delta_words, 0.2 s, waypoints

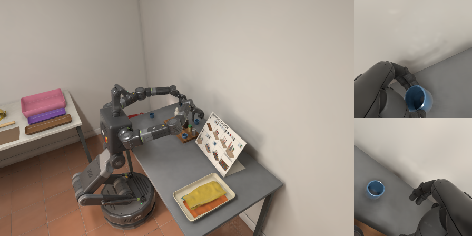R 147 1154 1598, 0 100 -1, 86 0 51, 65, tips 15 7 125, 24 87 125, 6 87 126, -10 41 66, -21 39 59. L 28 1216 1938, 1 100 0, -73 1 -68, 40, tips 15 -18 124, 24 -73 125, 6 -74 125, -10 -43 56, -22 -42 51. Base. Camera 1281, -1 58 81, 100 2 0

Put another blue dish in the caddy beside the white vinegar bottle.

R right 13 down 11 away 36 ccw 8 open 1t500500500i500499500m500500500r500500500l500500500 L left 39 up 12 near 24 ccw 6 tipleft 1 close 15t501481496i498510498m500510497r500500500l500500500 B500500500
